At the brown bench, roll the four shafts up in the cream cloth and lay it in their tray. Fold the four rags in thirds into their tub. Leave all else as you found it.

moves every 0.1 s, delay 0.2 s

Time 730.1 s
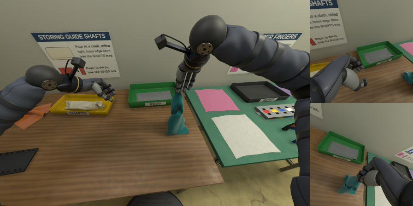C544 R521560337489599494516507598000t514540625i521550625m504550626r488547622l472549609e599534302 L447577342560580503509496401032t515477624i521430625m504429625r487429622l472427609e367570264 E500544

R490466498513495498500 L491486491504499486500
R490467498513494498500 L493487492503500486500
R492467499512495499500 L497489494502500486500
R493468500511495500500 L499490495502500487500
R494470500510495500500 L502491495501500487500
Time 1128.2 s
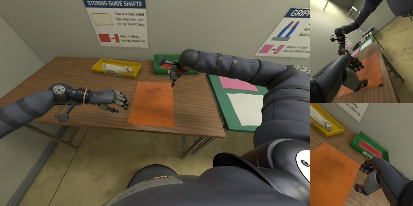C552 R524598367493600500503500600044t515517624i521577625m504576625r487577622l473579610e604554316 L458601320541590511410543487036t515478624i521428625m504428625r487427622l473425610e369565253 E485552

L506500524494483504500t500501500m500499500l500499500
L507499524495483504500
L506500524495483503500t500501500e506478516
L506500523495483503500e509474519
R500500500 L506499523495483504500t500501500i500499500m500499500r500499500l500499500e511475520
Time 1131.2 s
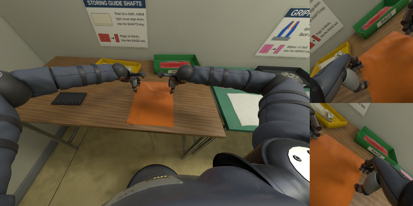C552 R524618368493600501501499600044t515517624i521577625m504576625r487577622l473579610e603563315 L470619371507600501487501401044t515483624i521424626m504424625r487424622l472422610e407547295 E485552

R501506500e500499500 L500506500
R500503500 L500503499
Rm500501500 L500503499
hold
hold
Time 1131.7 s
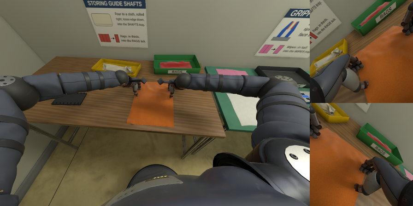C552 R524624368493600502500498600044t515517624i521577625m504576625r487577622l473579610e603564315 L470624371507600501488502401043t515482624i521424626m504424625r487424622l472422610e407549296 E485552

R500503499t500503500i500497500m500497500r500497500l500498500 L500503499t500498501i500503500m500503500r500503500l500502500
R500503497t501506500i500498500m500499500r500494500l500494500 L499503497t501494500m500502500r500506500l500506500
R500503496t501512498i500495499m500497499 L499503496t501488498i500507499m500503499
R500503496501500500500t502518497i500492499m500496499r500496500l500495500 L499503496t502482496i500510498m500505499r500505500l500505500
R500502497i500492499m500495499r500498500 L499503497501500500500m500506499r500504500l500504500
R501501497t501510498i500494500m500495500r500497500l500497500 L499502497t501490498i500506499m500505500r500504500l500504500
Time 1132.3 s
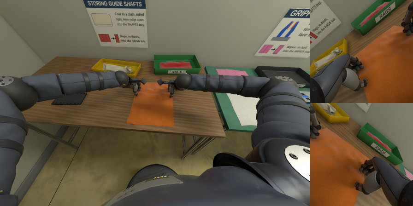C552 R524624367493600503500497600029t516528623i521571624m504573624r487571622l473573610e604564315 L470624370507600501488502401026t516471623i521431625m504427624r487430622l472428610e406549295 E485552

R500501496t500506499i500495500m500495500r500496500l500496500 L499501496t500495499i500504500m500505500r500504500l500504500
R500501495t500505499i500495499m500495500r500495500l500495500 L499501495t500496500i500504500m500504500r500504500l500504500
R500501496501500500500t500505499i500495499m500495500r500495500l500495500 L499501496501500500500t500496500i500504500m500504500r500504500l500504500
R500501496t500504499i500496499m500496500r500496500l500496500 L499501496t500496499i500504499m500504500r500504500l500504500
R500501496501500500500t500504499i500496500m500497500r500497500l500497500 L500501496501500500500t500496499i500504499m500504500r500504500l500504499
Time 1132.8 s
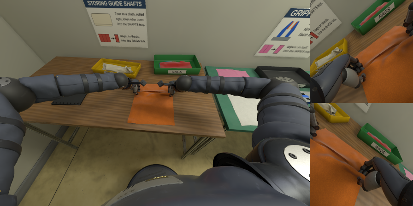C552 R524624365493600504500496600009t517540621i521562623m504565624r487565622l473567610e604564314 L470624368507600503488504401007t517459621i521440624m504435624r487436622l472434610e404549294 E485552

R500501496501500500500t500503499m500497500r500497500l500497499 L500501496i500504499m500504500r500504500l500503500
R500501497501500500500t500503499i500497499r500497500 L499501497501500499500l500502500
R500501497501500500500t500503499i500497499m500497500r500497500l500497500 L499501497t500496499i500504500m500503500r500502500l500502500
R500501497502500500500 L499501497502499500500t500495499l500502500
R500500497 L500501497m500503500r500502500l500502500
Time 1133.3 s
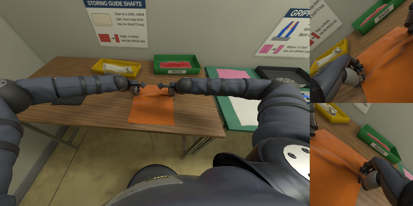C552 R524624363493600506500494600002t517543620i521559623m504561623r487560622l473563609e605565313 L470624366508600505488506401002t517458621i521442624m504439624r487441622l472439609e402550293 E485552

R500500499501500500500t500504499i500497499m500498500r500499500l500499500 L500501498501500500500t500494498i499505498r500502500l500502500
Ri500496499 Lt500494498i499506498m500504499r500503500l500503500
Rr500499500l500499500 Lt500493498
Rt499504499m500498500r500499500
Rr500499500l500499500
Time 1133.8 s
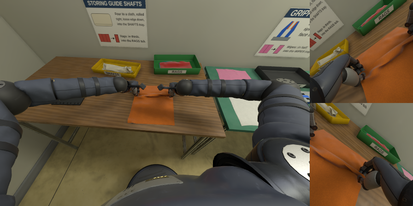C552 R524624363493599508500492600001t517544620i521559624m504560624r487558622l473561609e605565313 L470624366508599507488508401000t517457621i521442624m504442624r487445622l472443609e402551292 E485552

R500501500t499505499i499495499r500499500l500499500 Li500507498m501502500r500501500l500501500
Rm500497499r500499500l500499500 Lt500493497
Rr500499500l500499500 Li500508498m500502500
Rt500506498i500494498r500499500l500499500 Lm500502500
Rr500499500l500499500 Lt500492497r500501500l500501500
Li499508497
Rm500497500r500499500l500499500 Lm500502499
hold
Ri500493498
R500497500 L500497501m500502500
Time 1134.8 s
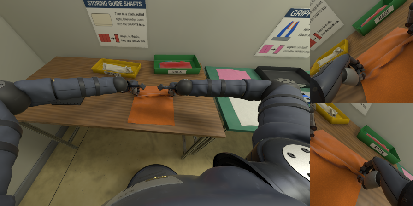C552 R524624363493599508500492600000t517544621i521559624m504559624r487556622l473558609e605565313 L470624366508599507488508401000t516457622i521443625m504444624r487447622l472445609e402551293 E485552

R500493500t500507498m500497499l500499500 L500492501
R500487500i499493498r500499500 L500486500e499489499
R500483500m500497499 L500483500t501491497r500501500l500501500e498486498
R500480499t500508497i499492498m501496499l500499500 L499480500
R500478500r500499500 L500479500i500509497m500501500
R500485500 L500484500
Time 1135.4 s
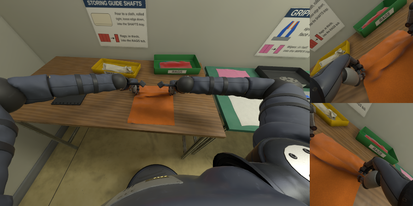C552 R524619362493599508500492600000t517544622i521559625m504558625r487555622l473557609e606563313 L470619366508599507488508401000t516456622i521443625m504445624r487447622l472445609e401547292 E485552

R500494500i500491497r500499500l500499500 L500493500m500502499
Rt500509496r500499500 Lt500491496i499510497r500501500
Rm500496498 Ll500501500
hold
hold
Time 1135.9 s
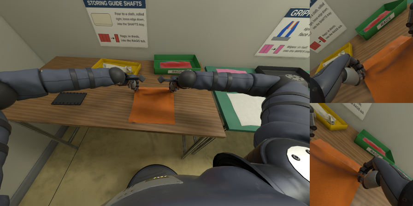C552 R524613362493599508500492600000t517544622i521559625m504557625r487553622l473555609e606561313 L470613366508599507488508401000t516457622i521443625m504446623r487448622l472446609e401543291 E485552

Rm500496499
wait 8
R498488499501500500500e501493501 L498488498501500500500
R497476498503499500500e501489501 L497476496503499500500
R496470497504499499500e500488502 L496469495504499500500
R496470497504499499500 L497470494504499500500
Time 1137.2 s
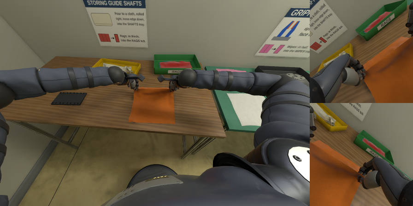C552 R523608362493599510499490600000t517543622i521558625m504556625r487553622l473555609e606559313 L469608365508599509489510401000t516456622i521443625m504446623r487448622l472446609e399541290 E485552

R496470497503499500500 L497471495503499500500
R497471498503499500500 L497472496503498500500e494483492
R497471498503498500500 L497471496503498500500e495482492
R496471497503498499500 L497471495503499500500e494484491
R496471497504499499500 L496471494503499500500e493486490
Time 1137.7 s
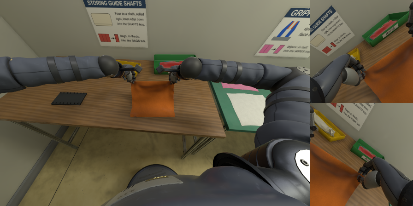C552 R521593361493598516497484599000t517543622i521558625m504556625r487553622l473555609e606553314 L467593363508598516491516402000t516456622i521443625m504446623r487448622l472446609e396532286 E485552

R494472498504499500500 L495471493504499500500e494486490
R493472499504497500500 L495472492504497501500
R493472500504494500500 L494472491504495501500
R492472500504493501500 L494472489504493501500
R491473500504493501500 L493473488504493500500
